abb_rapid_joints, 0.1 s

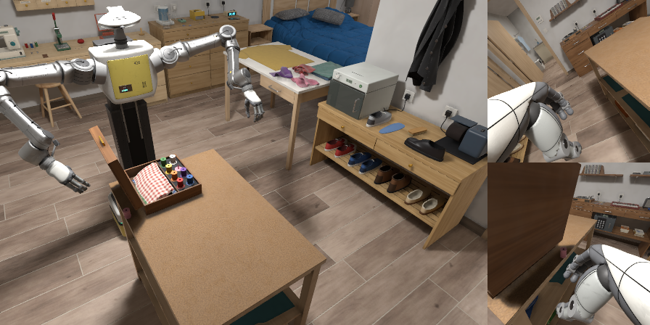R joints 72 94 -102 109 144 -15 -18, 535 -415 116, -10 49 -86, 98 18 -1, 46, tips 14 20 134, 25 81 136, 7 82 135, -11 82 131. L joints 41 103 -68 121 42 -30 73, 564 497 193, 9 -6 -99, -99 -9 -9, 50, tips 13 -18 134, 25 -83 136, 7 -83 135, -11 -84 131. Torso joints 726. Base. Camera 1837 -476 1054, -65 47 -59, 57 82 2
T_ROB_R: MoveAbsJ [72.4,94.1,-102.2,109.3,143.5,-15.5,-17.8], vmax, fine, tool0;
T_ROB_R: g_MoveTo 45.7;
T_ROB_R: Set_thumb [13.5,19.8,134.3];
T_ROB_R: Set_index [24.9,81.3,135.9];
T_ROB_R: Set_middle [6.7,82.1,135.3];
T_ROB_R: Set_ring [-11.0,82.2,131.1];
T_ROB_L: MoveAbsJ [41.0,102.8,-68.0,121.5,41.8,-29.9,72.9], vmax, fine, tool0;
T_ROB_L: g_MoveTo 49.6;
T_ROB_L: Set_thumb [13.2,-17.6,134.1];
T_ROB_L: Set_index [24.7,-83.5,135.6];
T_ROB_L: Set_middle [6.6,-83.3,135.5];
T_ROB_L: Set_ring [-11.3,-84.3,131.4];
Set_torso [725.8];
Set_base [0.0,0.0,0.0];

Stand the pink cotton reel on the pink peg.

T_ROB_R: MoveAbsJ [73.7,88.9,-102.0,104.5,141.8,-15.3,-14.0], vmax, fine, tool0;
T_ROB_R: g_MoveTo 45.3;
T_ROB_R: Set_thumb [13.2,20.0,134.3];
T_ROB_R: Set_index [24.9,81.2,135.9];
T_ROB_R: Set_middle [6.7,81.6,135.9];
T_ROB_L: MoveAbsJ [41.0,102.8,-68.0,121.5,41.8,-29.8,72.9], vmax, fine, tool0;
T_ROB_L: g_MoveTo 49.9;
T_ROB_L: Set_thumb [12.8,-17.5,134.0];
T_ROB_L: Set_index [25.5,-83.3,135.4];
T_ROB_L: Set_middle [6.5,-83.8,135.9];
Set_base [0.0,0.2,0.0];
